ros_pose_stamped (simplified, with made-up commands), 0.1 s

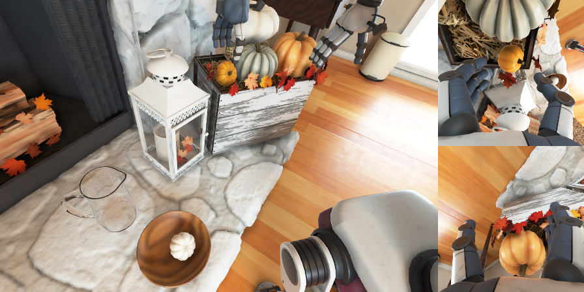R 638 -51 693, 0 0 -100, 0 100 0, 126, tips 0 -75 145, 23 74 147, 0 74 147, -23 74 147. L 739 268 672, 0 0 -100, -98 -20 0, 83, tips 0 51 145, 23 -49 146, 0 -49 147, -23 -49 147. Camera 92 468 962, 64 -22 -74, -20 -97 11
right_pose: {position: {x: 0.6377, y: -0.0514, z: 0.6932}, orientation: {x: 0.000, y: 1.000, z: 0.001, w: 0.001}}
right_gripper: {position: 0.1261}
right_thumb: {thumb_x: 0.0000, thumb_y: -0.0753, thumb_z: 0.1451}
right_index: {index_x: 0.0230, index_y: 0.0736, index_z: 0.1467}
right_middle: {middle_x: 0.0000, middle_y: 0.0736, middle_z: 0.1467}
right_ring: {ring_x: -0.0230, ring_y: 0.0736, ring_z: 0.1467}
left_pose: {position: {x: 0.7387, y: 0.2676, z: 0.6721}, orientation: {x: 0.775, y: -0.632, z: 0.001, w: 0.002}}
left_gripper: {position: 0.0832}
left_thumb: {thumb_x: 0.0000, thumb_y: 0.0514, thumb_z: 0.1454}
left_index: {index_x: 0.0230, index_y: -0.0494, index_z: 0.1463}
left_middle: {middle_x: 0.0000, middle_y: -0.0495, middle_z: 0.1465}
left_ring: {ring_x: -0.0230, ring_y: -0.0495, ring_z: 0.1467}

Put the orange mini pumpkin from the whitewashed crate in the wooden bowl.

right_pose: {position: {x: 0.6378, y: -0.0514, z: 0.6930}, orientation: {x: 0.000, y: 1.000, z: 0.001, w: 0.001}}
left_pose: {position: {x: 0.7413, y: 0.2660, z: 0.6421}, orientation: {x: 0.772, y: -0.635, z: 0.002, w: -0.002}}
left_gripper: {position: 0.0833}
left_thumb: {thumb_x: 0.0000, thumb_y: 0.0516, thumb_z: 0.1453}
left_index: {index_x: 0.0230, index_y: -0.0495, index_z: 0.1462}
left_middle: {middle_x: 0.0000, middle_y: -0.0497, middle_z: 0.1461}
left_ring: {ring_x: -0.0230, ring_y: -0.0498, ring_z: 0.1467}
